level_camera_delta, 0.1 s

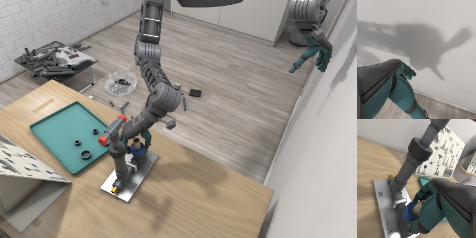R -113 685 529, 0 100 0, -97 0 -26, 44, tips 17 15 124, 24 74 125, 6 74 125, -10 43 56. L 449 450 694, -6 100 1, -97 -6 -23, 96, tips 15 12 123, 21 -106 124, 4 -106 125, -13 -107 122. Base. Camera 766, 3 71 70, 100 -5 0

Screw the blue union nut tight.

R499500500501465501516t498492500i500510500m500510500r500499503 L500500500 B500500500
